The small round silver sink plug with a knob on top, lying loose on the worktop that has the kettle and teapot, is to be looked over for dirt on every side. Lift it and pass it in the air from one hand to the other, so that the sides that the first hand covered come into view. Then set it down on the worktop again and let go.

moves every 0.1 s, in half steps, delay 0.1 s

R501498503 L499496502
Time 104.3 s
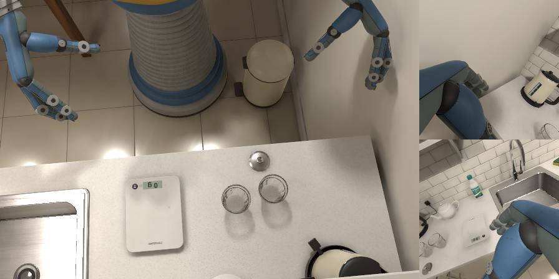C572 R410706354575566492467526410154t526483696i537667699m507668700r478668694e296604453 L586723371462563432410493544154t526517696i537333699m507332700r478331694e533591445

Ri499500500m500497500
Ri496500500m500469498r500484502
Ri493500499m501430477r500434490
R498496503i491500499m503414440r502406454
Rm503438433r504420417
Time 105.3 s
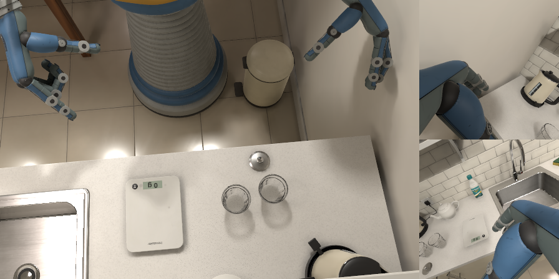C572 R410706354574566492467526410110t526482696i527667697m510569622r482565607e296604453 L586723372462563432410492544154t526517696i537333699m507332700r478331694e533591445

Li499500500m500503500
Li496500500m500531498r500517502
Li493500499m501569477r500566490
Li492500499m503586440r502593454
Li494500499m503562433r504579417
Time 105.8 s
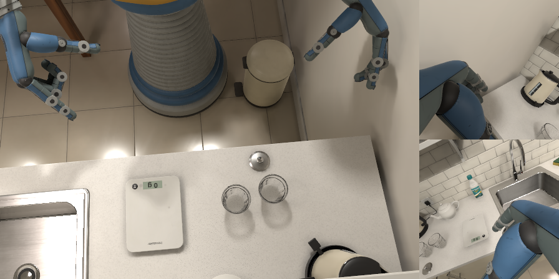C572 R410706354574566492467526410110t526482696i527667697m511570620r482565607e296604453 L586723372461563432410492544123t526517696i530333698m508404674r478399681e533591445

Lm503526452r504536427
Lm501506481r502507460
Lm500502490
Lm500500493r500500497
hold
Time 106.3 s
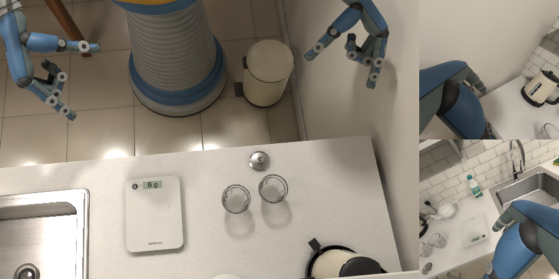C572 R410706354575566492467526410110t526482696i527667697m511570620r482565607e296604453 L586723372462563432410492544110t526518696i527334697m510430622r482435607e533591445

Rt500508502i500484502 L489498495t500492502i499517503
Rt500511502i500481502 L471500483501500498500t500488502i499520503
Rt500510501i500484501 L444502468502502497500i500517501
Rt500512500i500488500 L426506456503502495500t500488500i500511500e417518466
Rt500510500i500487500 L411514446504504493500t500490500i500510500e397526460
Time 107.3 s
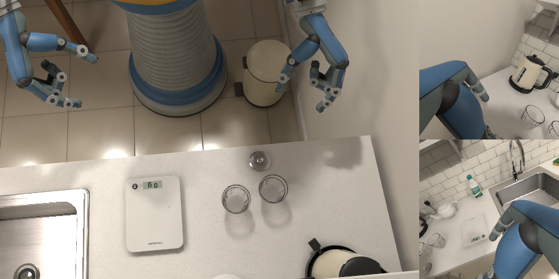C572 R410706354575566492467526410061t527513698i527630700m511570620r482565607e296604453 L556734351465571438412498547060t527488698i526374700m511430620r482435607e501599435

Rt499500500i500497500r500500499 L435574445506504492500t500491500i501512500e501546462
Rt500507500i500490500m500500497r500500496 L453574452t500490500i501512500e498556456
Rt500503500i499500500m500500499r499500500 L467566464502502497500t500490500i501512500e506556458
Rm500500501r500500501 L478558471t500490500i501513500e515550462
Rt500502500m500500502r500500502 L491538485t500489500i500506500e513538473
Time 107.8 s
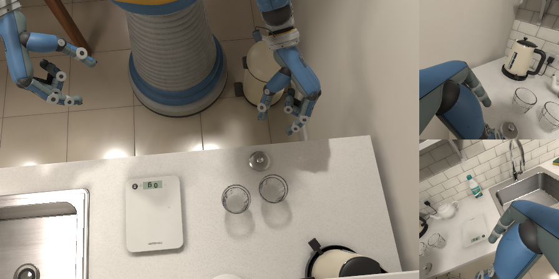C572 R410707354575566492467526410052t527520698i526626700m511570619r481565606e296604453 L544751340468574441412500548036t527473698i528392700m511430620r482435607e501609427

Rt500501500i500502500 L499520494t500487500i500505500
Lt500486500
L502496504t500492500i500501500
Lt500494498i501507498m500500499r500500499
Lt500497500i500501500m500500501r500501500
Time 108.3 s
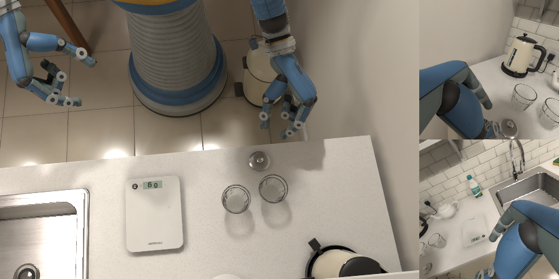C572 R410706354575566492467526410052t527521698i526628700m511570620r482565607e296604454 L544753339468574441413500548017t527457698i529398700m511430619r482435606e501611425

Lt500495499i501505499m500500499r500500499
Lt500490498i501509498m500500495r500499496
R504496505 L505496503t499498500i499498500m500500501r500500501
Lm500500502r500500502
R504494505
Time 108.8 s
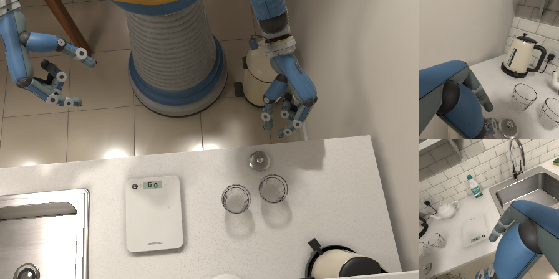C572 R410706354575566492467527410052t527521698i526628700m511570620r482565607e296604454 L544753339468574441412500548010t526451697i529400699m511430619r482435606e502611425

hold
hold
R502498504
L502498501
L495504489498500499500
L486510474e496524485
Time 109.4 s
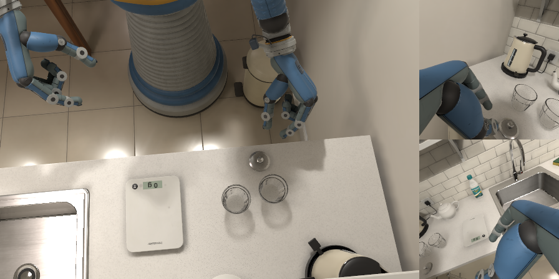C572 R410706354575566492467526410052t527521698i526628700m511570620r482565607e296604454 L544753338468574441412500548012t526452698i528398700m511430620r482435607e501612425

L474520459498500496500e494534479
L471524450496500492500e494540477
L468532447494500491500e497548472
L468536447494500491500e505554470
L472538455496500492500e501556469
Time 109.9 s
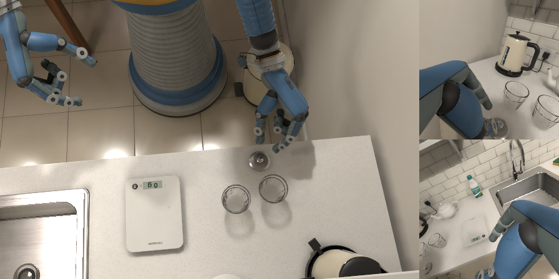C572 R410706354575566492467526410052t527521698i526628700m511570620r482565607e296604454 L537760326471574439413506549013t526452698i528398700m511430620r482435607e501619420

L478538464497500493500e502554472
L487534477496500495500e507548476
L491526485e513540480
L496516495e512528486
Le506518492
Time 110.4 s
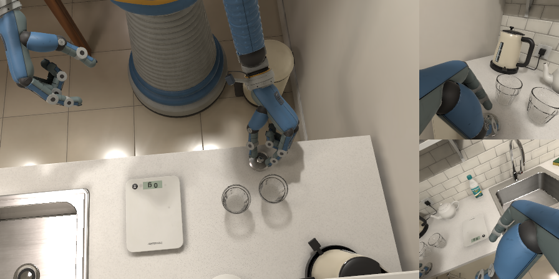C572 R410706354575566492467526410052t527521698i526628700m511570620r482565607e296604454 L533768320474574438413510549013t526452698i528398700m511430620r482435607e502627416

hold
hold
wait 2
L503502502
L503506502
L503510502
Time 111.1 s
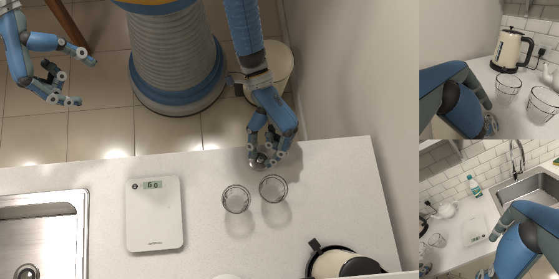C572 R410706354575566492467527410052t527521698i526628700m511570620r482565607e296604454 L533769320474574438413510549013t526452698i528398700m511430620r482435607e502628416

L502510501
L501510503
L501496503
hold
hold
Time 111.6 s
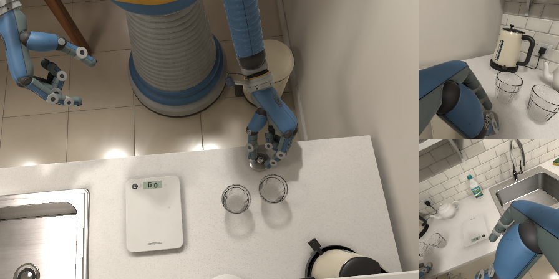C572 R410706354575566492467526410052t527521698i526628700m511570620r482565607e296604454 L534770320474574438413510549012t527452698i528398700m511430620r482435607e503629416

hold
hold
hold
L503498502505500511500
L506500502510500518500
L506498502509500515500
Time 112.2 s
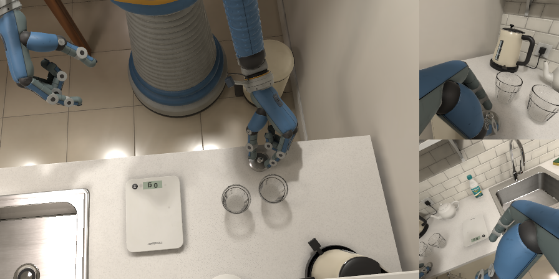C572 R410706354575566492467527410052t527521698i526628700m511570620r482565607e296604454 L533770320472574439413507548012t526452698i528398700m511430620r482435607e507627416

L506496502506500509500
hold
L501496503
hold
hold
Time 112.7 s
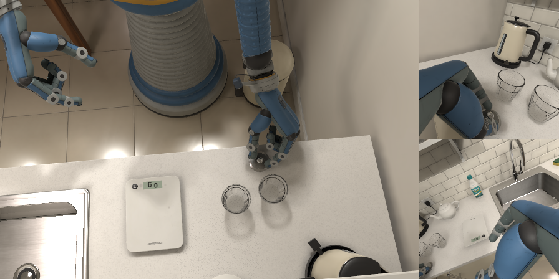C572 R410706354575566492467527410052t527521698i526628700m511570620r482565607e296604454 L534770320467575442413500549013t526452698i528398700m511430620r482435607e511625417

hold
Lt500495500i500504500
hold
Lt500495500
Lt500496500i500504500
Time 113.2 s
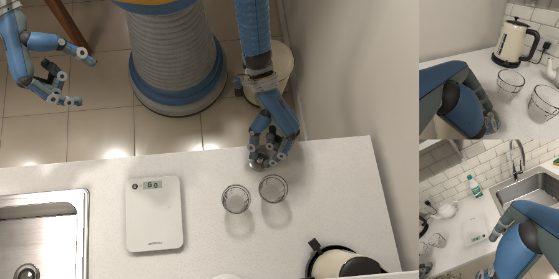C572 R410706354575566492467527410052t527521698i526628700m511570620r482565607e296604454 L534770320467575442413500549006t526448698i529402700m511430620r482435607e511625417

Lt500496500i500504500
Lt500501500
Lt500497499i500503499m500500499r500500499
Lt501492497i501507497m500501495r500500495
Lt502486496i502511496
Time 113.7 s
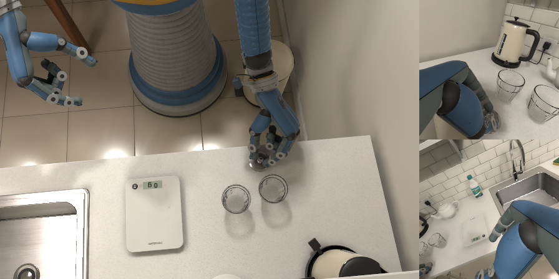C572 R410706354575566492467526410052t527521698i526628700m511570620r482565607e296604454 L534770320467575442413500549003t526446698i529404700m511430618r482435605e511625417

Lt501488497m500501495r500500495
Lm500500495r500500495
Lm500500495
Lm500500495r500499496
Lt502489497m500500495r500499496
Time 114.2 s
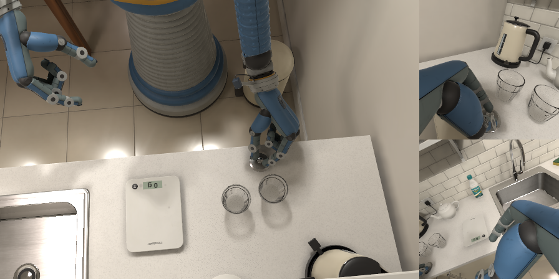C572 R410706354575566492467527410052t527521698i526628700m511570620r482565607e296604454 L534770320467575442413500549002t526445697i529404699m511430610r482435598e511625417

L502494501
L501490503m500500495r500499496
R504502501 L501482503
R511508495498498499500 L501472503m500499496r500499497
R517518489497498498500 L501458503m500498497r500498497
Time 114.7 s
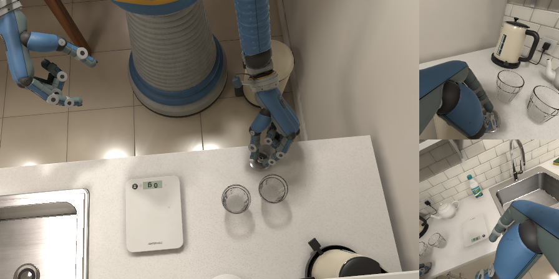C572 R411707354575566492467526409052t527521698i526628700m511570620r482565607e296605453 L533768320468574442413500548002t526445697i529404699m511430603r482433592e511623418

R523528484495496497500 L498446503
R526536479492494497500 L492432504503498507500
R529546474491494496500 L486416503507496514500
R533554469489492495500 L476404503513492523500
R539562466487490491500e497598424 L467398507517490528500
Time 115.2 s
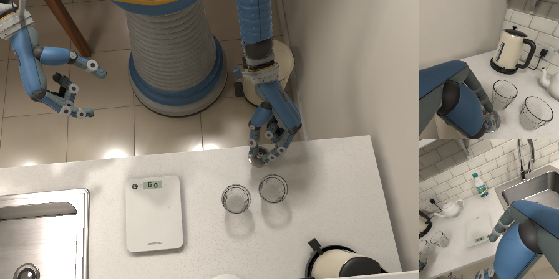C572 R417717348576565493473522406052t527521698i526628700m511570620r482565607e295618441 L531752320464574443411492545003t526445697i529404699m511428601r482431590e511609426

R541568463483488489500e505602424 L454402508521490533500
R541574463482488491500e505612427 L447410508521490533500
R541576463481488490500e505624431 L441422509523490534500
R540576462481488490500e506634437 L433430511521490533500
R538576465483488489500e508632445 L427436512520490535500
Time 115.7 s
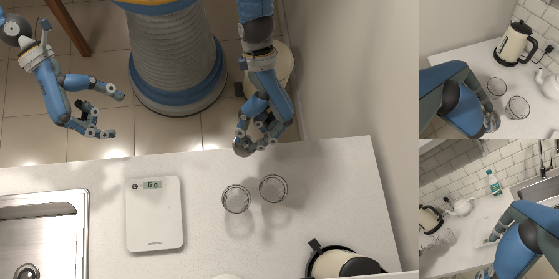C572 R427734339580559495486511402052t527521698i526628700m511570620r482565607e296640426 L517733322450572451413462532003t526445697i529404699m511428601r482431590e510592440

R535572468485490490500e505634456 L421442515520490535500
R530566472485494490500e506630466 L419450514520492532500
R528558475487496491500e509620472 L419456514517494528500
R522550478490498493500e508608481 L427466512513494523500
R519540482492500494500e510588485 L437472511510496518500e492506494
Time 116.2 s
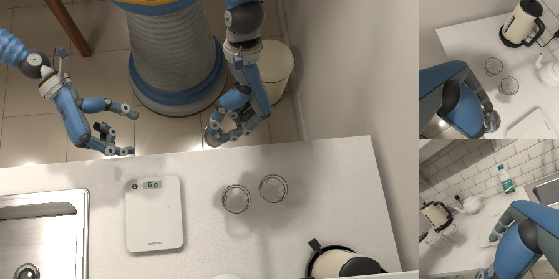C572 R435749331584554497495502400052t527521698i526628700m511570620r482565607e298665418 L498722325438565456423439518003t526445697i529404699m511428601r482431590e504587447

R512530489495500497500e508566488 L457484510506498513500
R508514496497502498500 L478488505
L495494504
hold
hold
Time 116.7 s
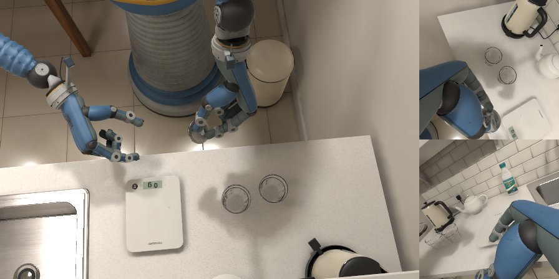C572 R436754330585553496495500400052t527521698i526628700m511570620r482565607e298672418 L492720326436563457426435515003t526445697i529404699m511428601r482431590e504586448

hold
Lt503489497i501510497
hold
R502494501 L502496504
hold
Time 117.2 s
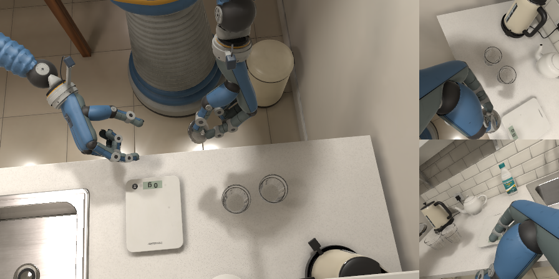C572 R436754330585553496495500400052t527521698i526628700m511570620r482565607e298672418 L492720326435563457426434516003t527445697i529404699m511428601r482431590e504586448

hold
hold
R508488496499496502500 L499500504496506495500
R515480488497494501500 L497502505491512489500
R522468481497490501500 L496502507485518483500
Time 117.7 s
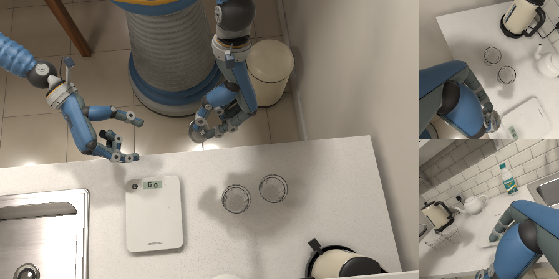C572 R437752328585553497497499400052t527521698i526628700m511570620r482565607e299671417 L492720326436564458425437520003t527445697i529404699m511428601r482431590e504586448

R526464479497486501500 L494502506480522480500
R529458474496482499500 L496502507478524478500
R532456470494480498500 L496502507477524477500
R536454467494478498500 L496502507476526475500
R541450467493476500500 L494504506476526475500
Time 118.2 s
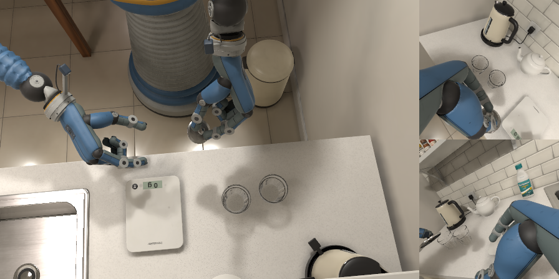C572 R444744322585553509512497401052t527521698i526628700m511570620r482565607e304671413 L490722327440568458421457544003t527445697i529404699m511428601r482431590e506585449

R543450468493474500500 L494504506478526476500
R546452470491472499500 L494504506478526476500
R549454473492474497500 L494502508478526476500
R551456477492474497500 L494502508477526477500
R557456483492474497500 L496502507477526477500
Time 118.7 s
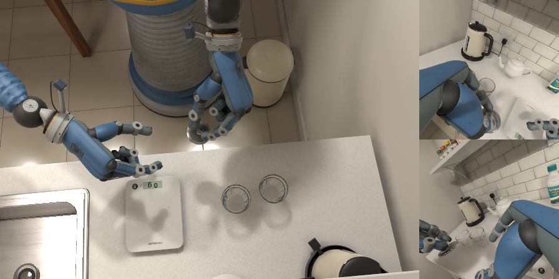C572 R454734316581553527536492407052t527521698i526628700m511570620r482565607e316675406 L489723328446572458427485567003t527445697i529404699m511428601r482431590e507586447

R561460488492476497500 L496504507477526477500
R567468496494478498500 L496504507480524480500
R567476504494480498500 L494504508482520483500
R563488513494482498500 L496502507486516486500
R558494521494486498500 L496502507488512490500
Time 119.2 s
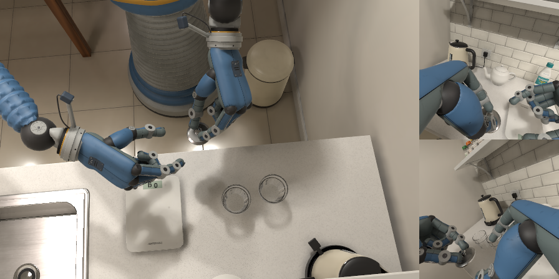C572 R468728315574554540554487417052t527521698i526628700m511570620r482565607e334678399 L488725328450574455440508580003t527445697i529404699m511428601r482431590e507589444

R551502529 L498500503493508496500
R547504531 L498500503498504499500
R542506530
R541504529
R531504525500500500500
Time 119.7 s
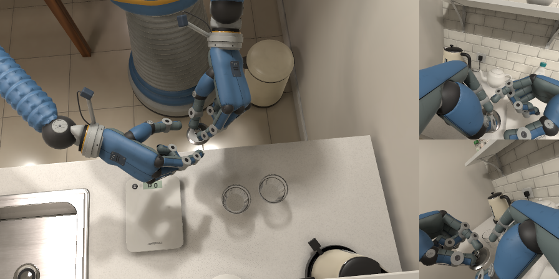C572 R480730322573554542557486419052t527521698i526628700m511570620r482565607e339679397 L487725329451574455443512581003t527445697i529404699m511428601r482431590e508590443

R526502522
R519502515
R516500513
R511498509
hold
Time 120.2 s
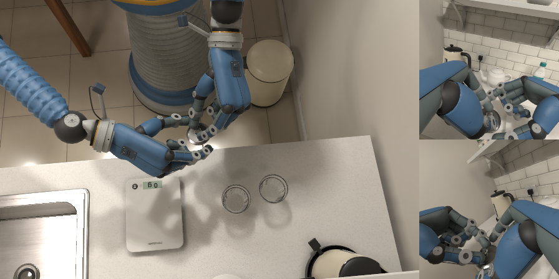C572 R483731325573554542557486419052t527521698i526628700m511570620r482565607e340679397 L487725329451574455443511581003t527445697i529404699m511428601r482431590e508590443

hold
hold
L501496503
hold
R498498503
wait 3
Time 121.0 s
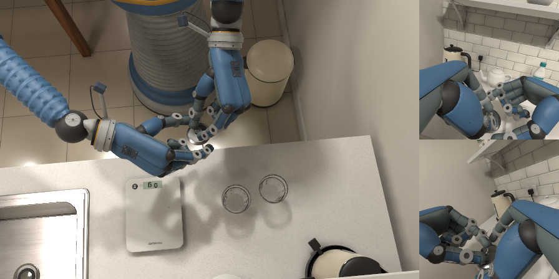C572 R483731325573554542557486419052t527521698i526628700m511570620r482565607e340679397 L487725329451574455443511581003t527445697i529404699m511428601r482431590e508590443

R499496504t500505500i500496500
R501496506t500512500i500488500
Rt500512500
Rt500511500i501488500
Rt500500499i500498500
Rt500504499i501494499m500500497r500500497
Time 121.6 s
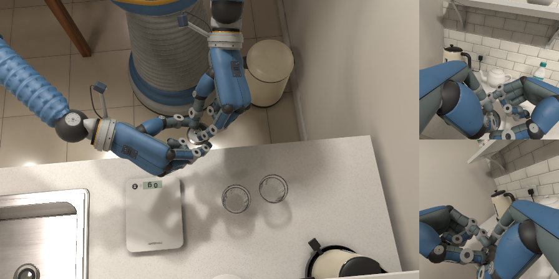C572 R483731325573554542557486419038t526530699i527619700m511570620r482565607e340679397 L487725329451574455443511581003t527445697i529404699m511428601r482431590e508590443

Rt500508498i501490498m500499495r500500495
Rt500511498i501489498m500499495
Rt501514498i501487498m500500495r500500495
Rm500500495r500500495
Rm500500495
